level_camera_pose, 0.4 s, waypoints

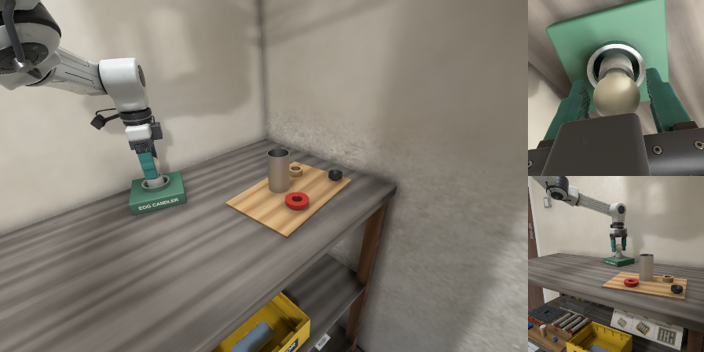R -308 291 592, 0 100 0, 30 0 -95, 63. Base. Camera 1202, -2 49 87, 100 5 0
R423573398500600500530500405063 B500500500

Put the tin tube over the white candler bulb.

R426564398500600500530500405076
